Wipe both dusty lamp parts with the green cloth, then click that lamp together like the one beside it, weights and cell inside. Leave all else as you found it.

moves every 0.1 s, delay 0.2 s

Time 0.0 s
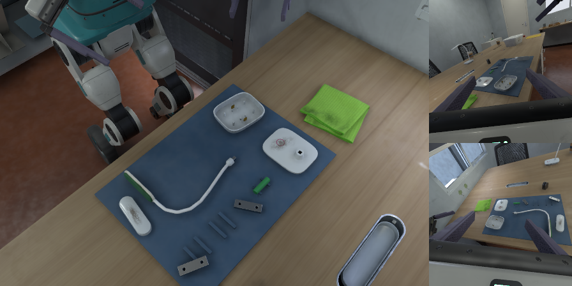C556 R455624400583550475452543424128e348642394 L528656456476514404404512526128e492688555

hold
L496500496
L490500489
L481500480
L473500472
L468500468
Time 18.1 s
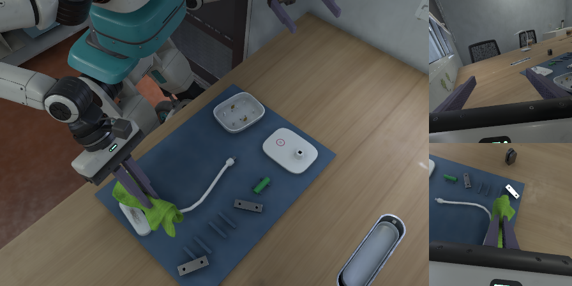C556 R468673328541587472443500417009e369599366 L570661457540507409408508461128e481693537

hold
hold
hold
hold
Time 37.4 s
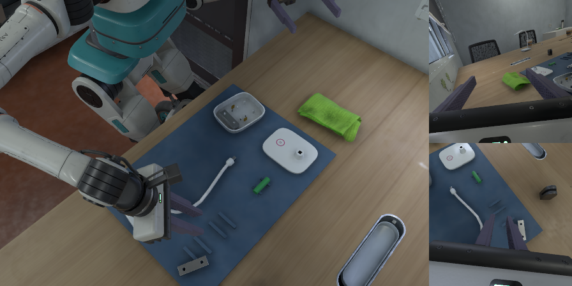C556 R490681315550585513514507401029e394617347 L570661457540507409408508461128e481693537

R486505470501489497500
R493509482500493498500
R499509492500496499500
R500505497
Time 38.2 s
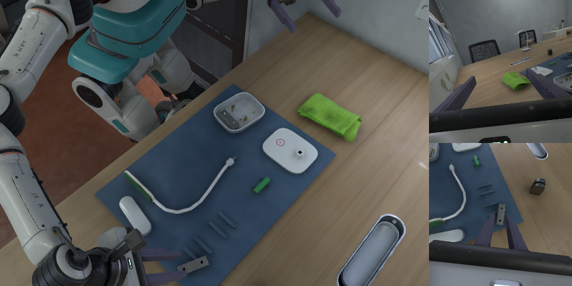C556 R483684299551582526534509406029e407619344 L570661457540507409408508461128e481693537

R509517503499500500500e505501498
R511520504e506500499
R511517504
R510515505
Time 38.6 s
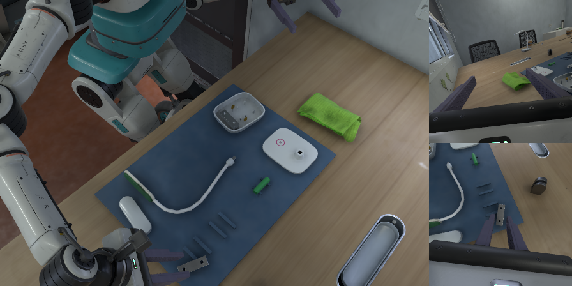C556 R485689300551582526534508406029e409620343 L570661457540508409408508461128e481693537

R508513504
R505508502
hold
hold
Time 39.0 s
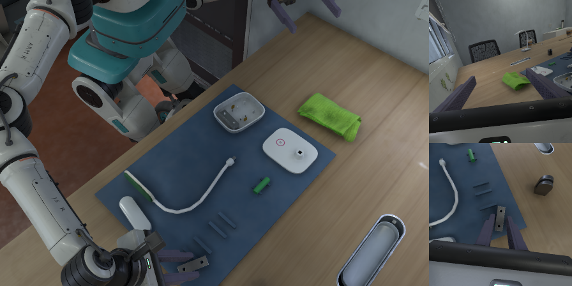C556 R490695302551582526534508406029e411621343 L570661457540508409408508461128e481693537

R499499500500501500471
hold
R500500500
hold
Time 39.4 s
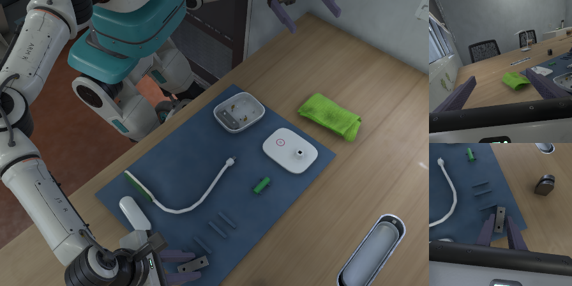C556 R489695302552582525533508406026e411621343 L570661457540507409408508461128e481693537

hold
hold
R501491501
R502481504500501501500
R504477511499504501500
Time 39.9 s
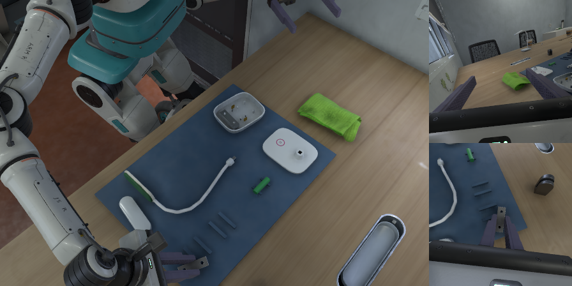C556 R490694302552582525533508406019e410621343 L570661457540508409408508461128e481693537

R507481520499507501500
R511489532499511500500
R515496541499514501500
R516499546499515501500
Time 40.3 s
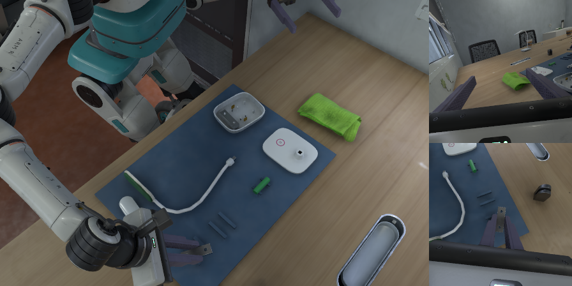C556 R493686311552583518523506403019e400617346 L570661457540507409408508461128e481693537

R517499548500515501500
R517499549500515502500
R517500549500515502500
R516500548500516502500
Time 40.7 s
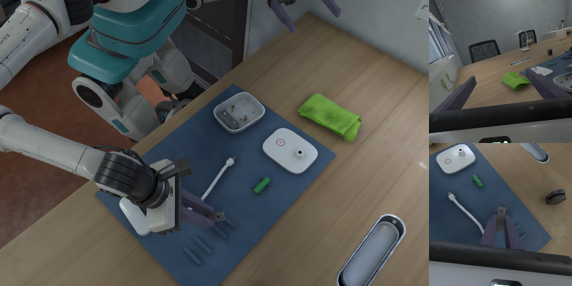C556 R500686331553585504500504400019e392616348 L570661457540507409408508461128e481693537

R516500548501516502500
R516501547501516502500
R515501546500517502500
R515499546500517502500e547502488
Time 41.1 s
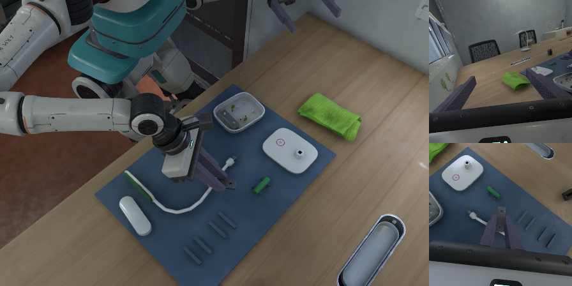C556 R506686352549586491477504403019e399618346 L570661457540508409408508461128e481693537

R515499547500517502500e559502491
R516499547500516503500
R515501548501516503500
R515500548501516502500
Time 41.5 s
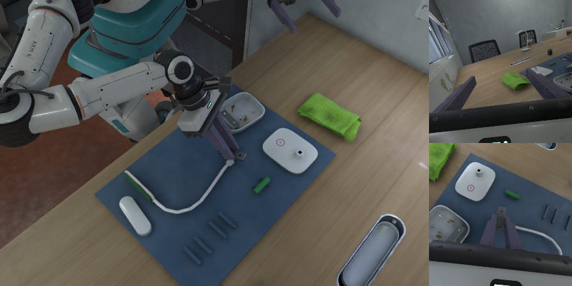C556 R513686372543588479454501411019e424619342 L570661457540508409408508461128e481693537

R514500548501516502500
R514500547501516502500e572505526
R514501547501515502500e566504531
R514501544501514501500
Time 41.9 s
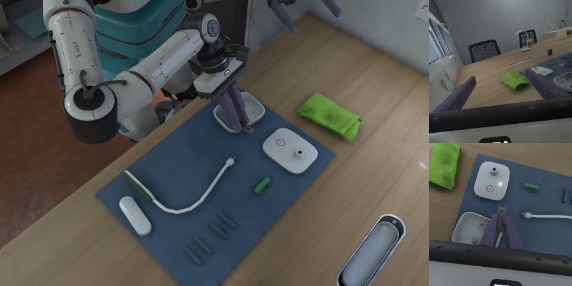C556 R519686393533590471434500425019e456622350 L570661457540508409408508461128e481693537

R512502541502513501500e548501536
R508506529502509501500e532495527
R505509516501505500500e517497516
R502507507e506500506
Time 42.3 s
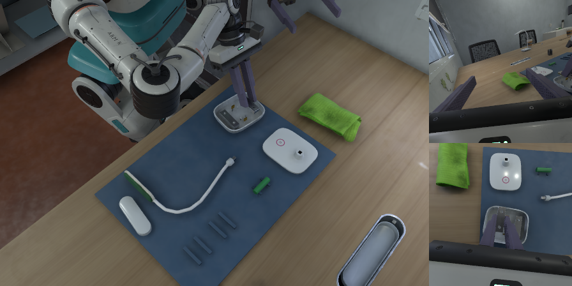C556 R524688410525591466421499439019e477623364 L570661457540507409408508461128e481693537

hold
hold
hold
R499504499500500501500
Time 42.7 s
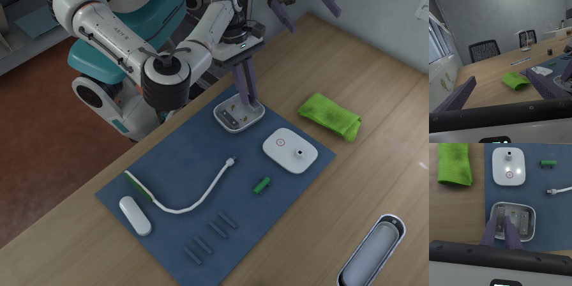C556 R524689411525591466420500440019e478623365 L570661457540508409408508461128e481693537

R499509499499500501500
R499511499
R499510500
R500509500
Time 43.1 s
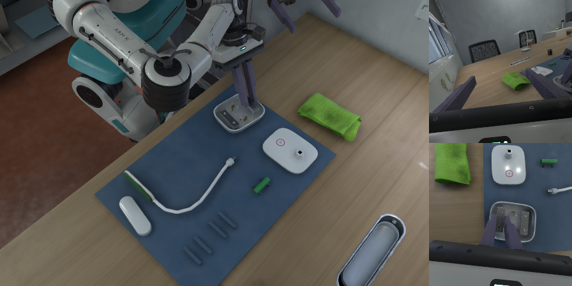C556 R524693411524591466420499440019e478624365 L570661457540508409408508461128e481693537

R500508500
R500505500
hold
hold
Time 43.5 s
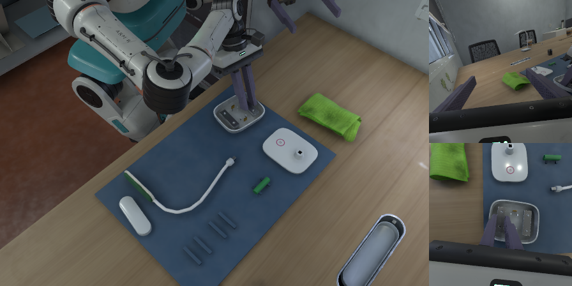C556 R524695411525591465420499440019e478626366 L570661457540507409408508461128e481693537

R500502500501500501510
R500502500501500501504
hold
R499502500500500500500
R500500500
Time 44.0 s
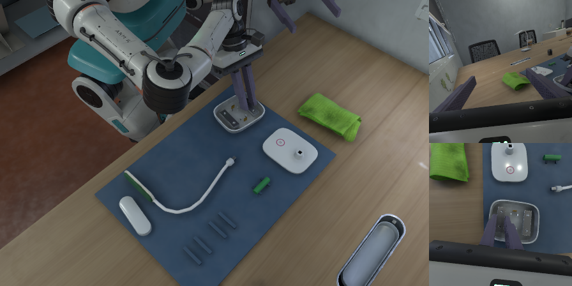C556 R524696411524591466420499440027e478626366 L570661457540507409408508461128e481693537

hold
R500498500
R500490500
R500481498500499500503
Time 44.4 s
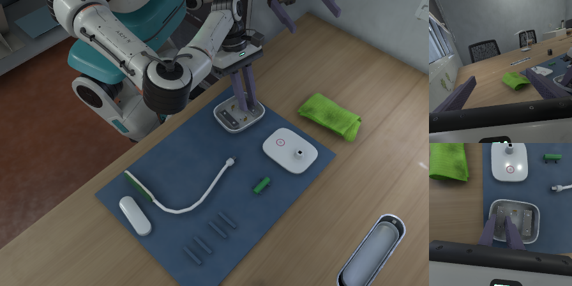C556 R524696411524591465420499440023e478626366 L570661457540508409408508461128e481693537

R500478492500494500500
R501479484500488500500
R502486474500480500500
R502493466499473499500
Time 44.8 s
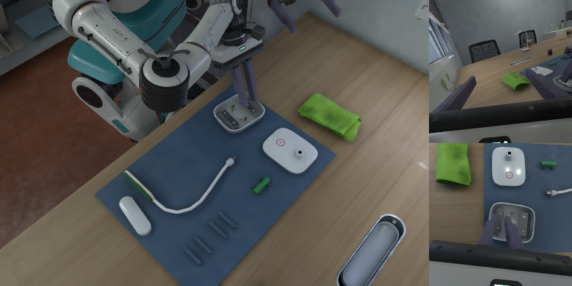C556 R524688409527591467424499435024e474621361 L570661457540507409408508461128e481693537

R501497461499470498500
R501497459499470498500
R501497459499469499500
R500498460500468499500
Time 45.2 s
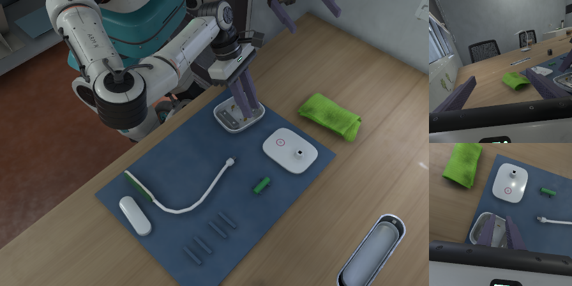C556 R525685394539590479455499411026e450618347 L570661457540507408408508461128e481693537

R500498460500469499500e446495491
R500498461500470499500
R500497463500470498500
R499498464500470498500
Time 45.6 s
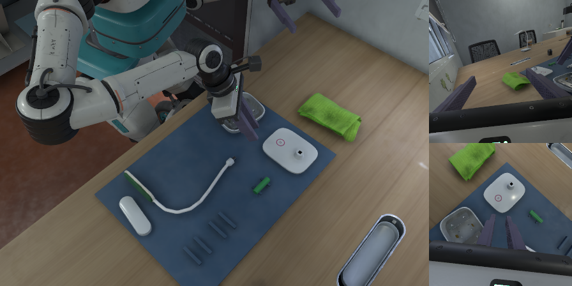C556 R525684376545589499499500400026e426616342 L570661457540507408408508461128e481693537

R498498462500471498500
R498497459500471499500
R497498462500472499500
R498500468500473499500
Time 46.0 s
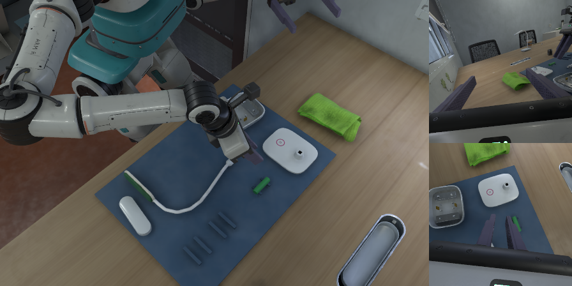C556 R525683359544588520541500409026e421617342 L570661457540507409408508461128e481693537

R500503478500479499500
R502507489500486499500
R502508496500493499500
hold
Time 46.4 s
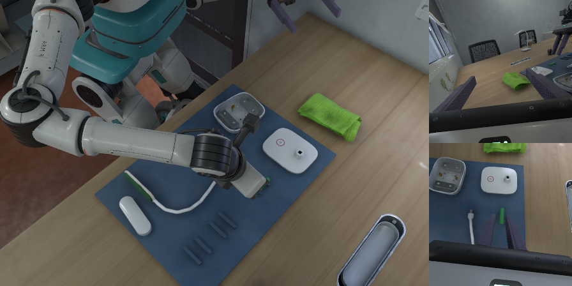C556 R524683347535587535570500428026e428619342 L570661457540508409408508461128e481693537

hold
hold
R505508503
R509517507
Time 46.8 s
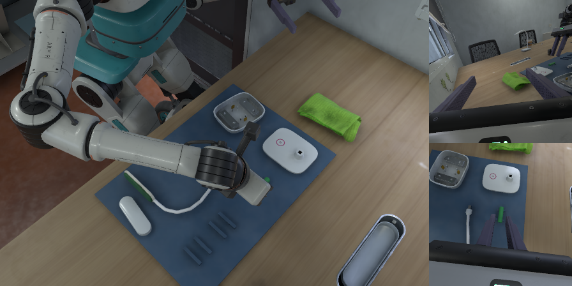C556 R525685347535587536572500431026e429620342 L570661457540507409408508461128e481693537

R510520509
R509518508
R508516507499500500500
R506515506
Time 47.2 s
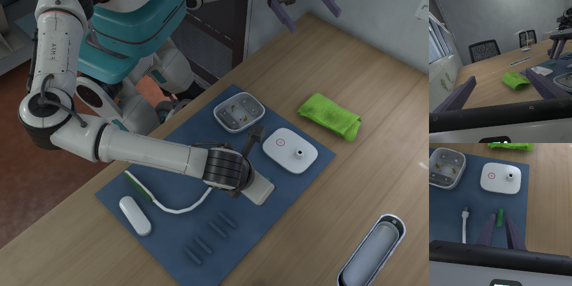C556 R528691350534587536572500431026e433622343 L570661457540508409408508461128e481693537

R503508503
hold
R500500500
R500500500500500500474
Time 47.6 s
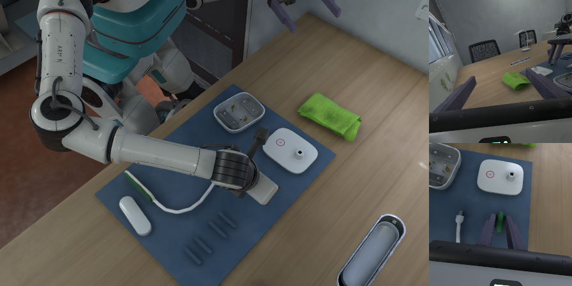C556 R530696352534587535572500431026e435624343 L570661457540507409408508461128e481693537

hold
hold
hold
hold
hold
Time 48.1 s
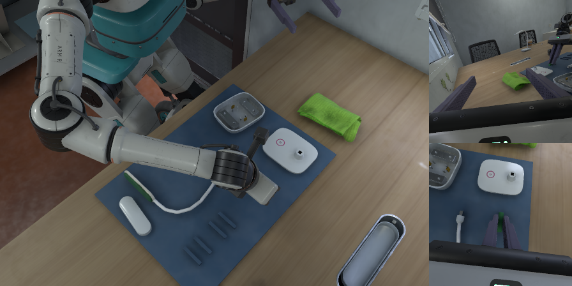C556 R530696352534587536573500431013e435624343 L570661457540507409408508461128e481693537

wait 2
R501490500500501500500e499491499
R500480503500503500500e495487498
R499478510500510500500e484491498
R497482518500518500500e478491497
R496490525500524500500
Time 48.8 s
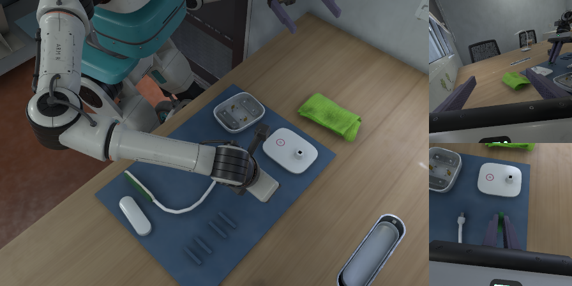C556 R530691353535587534570500428013e432620343 L570661457540507409408508461128e481693537

R495496531501528500500
R495498533501530500500
R495499532501530500500
R494499532501529501500
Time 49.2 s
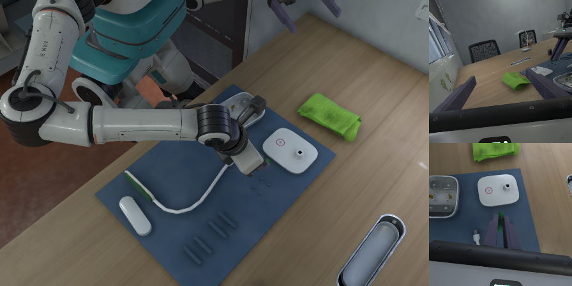C556 R528687364546587518538499408013e423617342 L570661457540507409408508461128e481694537

R494499532501530501500
R493500532500532500500
R493500534500533500500
R492499535500534500500
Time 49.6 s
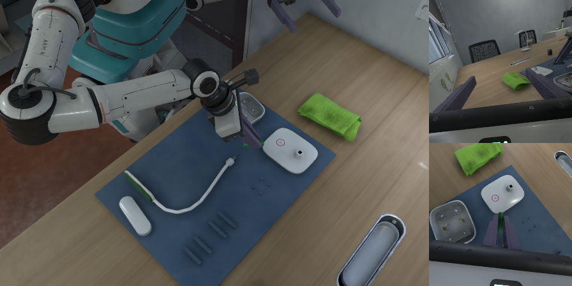C556 R525687378549587497495500400013e431617342 L570661457540507409408508461128e481694537

R491499535501534500500
R490499534500534500500
R490500532500532500500
R492503528500527500500
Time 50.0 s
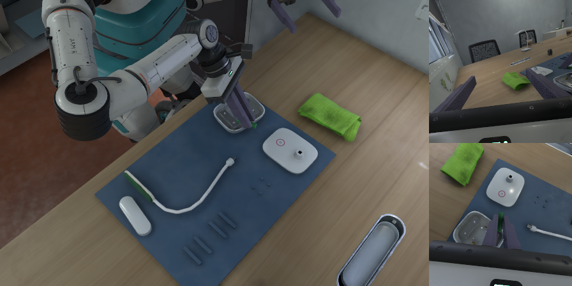C556 R522686394542587475448500415013e457620350 L570661457540508409408508461128e481694537

R494507519500519500500e534506524
R496509510500511500500e519499515
R498506504500505500500e508497506
R500502501e502498501
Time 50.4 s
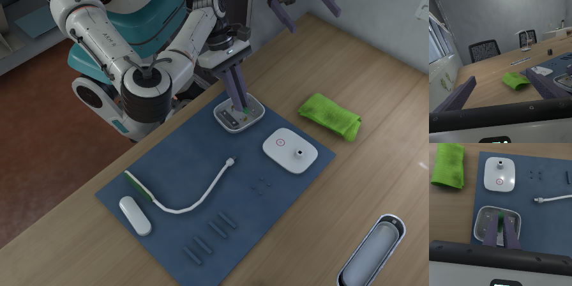C556 R518688404531587461422500437013e473622360 L570661457540508409408508461128e481693537

hold
hold
R500504500
R500509500
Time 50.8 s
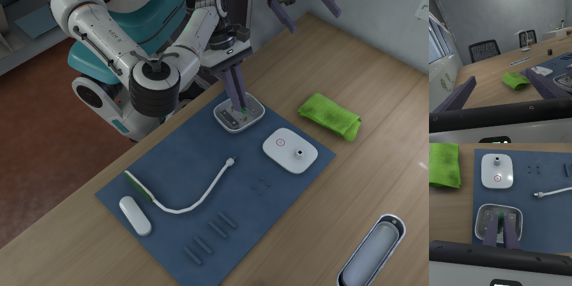C556 R518689404530587460420500440013e474622361 L570661457540507409408508461128e481693537

R500511500
R500510500
R500510500
R500511500
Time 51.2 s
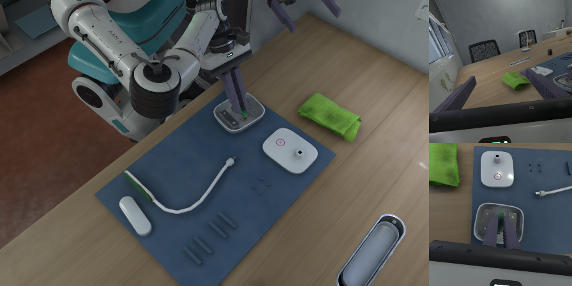C556 R518693404530587460420500440013e474624361 L570661457540508409408508461128e481693537

R500513500501500500500
R500514500
R500515500
hold
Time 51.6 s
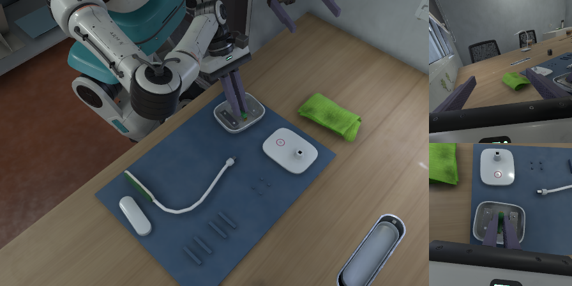C556 R518694405531586460420500440013e474625361 L570661457540507409408508461128e481693537

hold
R500517500
R500520500
hold
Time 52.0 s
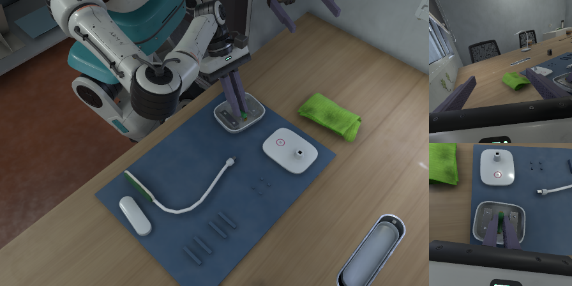C556 R518695405531586459420500440013e474626361 L570661457540507409408508461128e481693537

hold
hold
R499521500
R499524500
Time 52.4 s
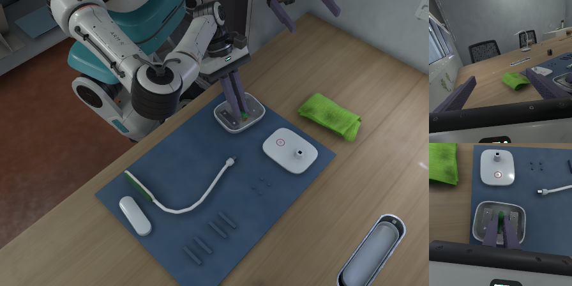C556 R518695404532585458420500440013e474626362 L570661458540507409408508461128e481693537

R499523500
hold
hold
R499511500
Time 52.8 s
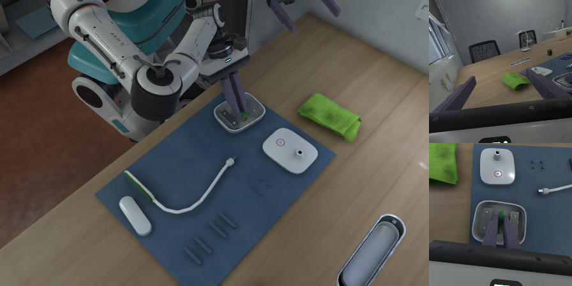C556 R518696404532585458420501440013e474627362 L570661458540507409408508461128e481693537

R499503500503499503510
R499501500502499502506
R499501500501500501500
hold
R499500500
